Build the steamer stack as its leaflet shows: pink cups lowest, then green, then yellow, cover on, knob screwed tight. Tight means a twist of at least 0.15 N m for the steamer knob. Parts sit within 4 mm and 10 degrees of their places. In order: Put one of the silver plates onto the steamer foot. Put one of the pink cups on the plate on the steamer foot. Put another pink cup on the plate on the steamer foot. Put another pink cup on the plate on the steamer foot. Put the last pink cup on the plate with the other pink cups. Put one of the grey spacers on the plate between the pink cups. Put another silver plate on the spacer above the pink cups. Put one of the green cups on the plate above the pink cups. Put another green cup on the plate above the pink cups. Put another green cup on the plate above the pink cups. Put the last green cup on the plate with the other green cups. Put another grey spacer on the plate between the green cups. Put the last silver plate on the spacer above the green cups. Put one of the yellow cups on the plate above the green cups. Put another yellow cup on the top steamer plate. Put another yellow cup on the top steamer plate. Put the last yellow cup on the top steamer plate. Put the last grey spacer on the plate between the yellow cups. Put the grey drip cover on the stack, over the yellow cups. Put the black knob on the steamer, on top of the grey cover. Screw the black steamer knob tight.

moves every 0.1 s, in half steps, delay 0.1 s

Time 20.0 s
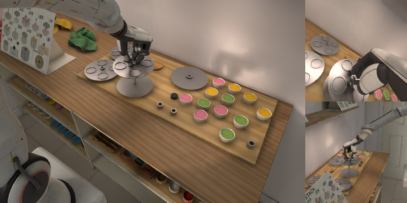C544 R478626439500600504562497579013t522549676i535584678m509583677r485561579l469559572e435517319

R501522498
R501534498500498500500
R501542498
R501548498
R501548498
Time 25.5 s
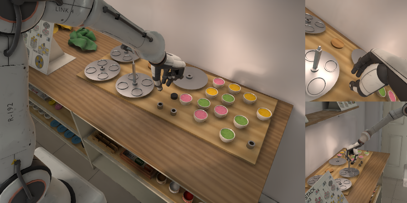C544 R514645424499600501557500582024t521544676i533589678m509589677r486557594l470556584e449521326

R587494460501494498500
R580498464501494498500
R566504470
R544510479499498497500
R525512486
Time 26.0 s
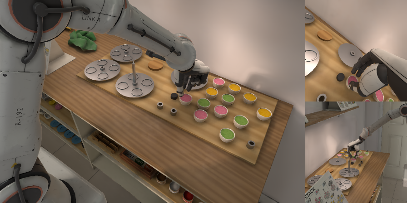C544 R534646416499600500554500584024t521544676i533589678m509589677r486557594l470556584e458524326

R510506494
hold
hold
hold
hold
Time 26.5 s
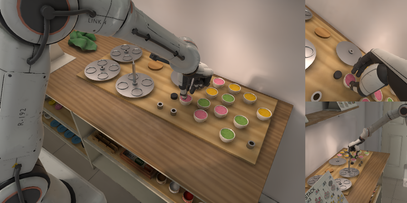C544 R535647415500600500554500584024t521544676i533589678m509589677r486557594l470556584e458524326

hold
R496498498
hold
R496498498
R498498499
hold
Rt500498500i500501500m500502500
R498504499t500493500i500507500m500507500
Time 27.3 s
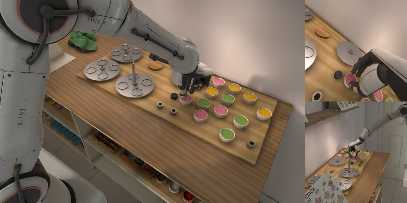C544 R535647416500600500554500584024t521544676i533589678m509589677r486557594l470556584e458524326

R499512497t500487500i500512500m500513500
R499518497t501484500i500516500m500516500
R499518497500500500500
R498516499
R498516499t500498500
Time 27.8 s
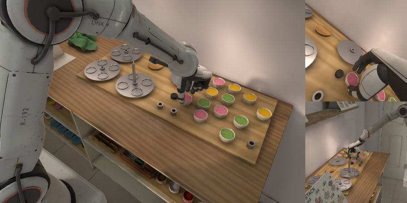C544 R535651415500600500554500584059t522527676i533607678m509607677r486557594l470556584e460525328

R499518497
R499518497
R501512498
hold
hold
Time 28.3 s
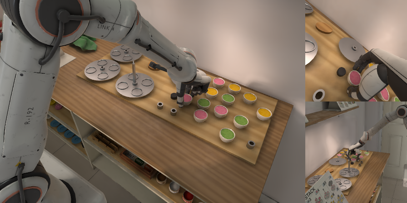C544 R535656415500600500554500584061t521525676i533607678m509608677r486557594l470556584e462527330

Rt500501500
R498498499t500505500i500496500m500496500
hold
Rt500504500i500496500m500496500
Rt500503500i500496500m500496500
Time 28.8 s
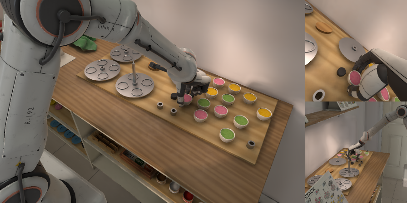C544 R535655415500600500554500584052t522530676i533603678m509604677r486557594l470556584e462527330

Rt500503500m500496500
Rt500498500i500496500m500496500
Ri500496500m500501500
Rt500504500i500499500m500499500r500500499
Rt500511499i500498500m500497499r500501496l500501497
Rt501516497i499496499m500493498r500500496l501501496
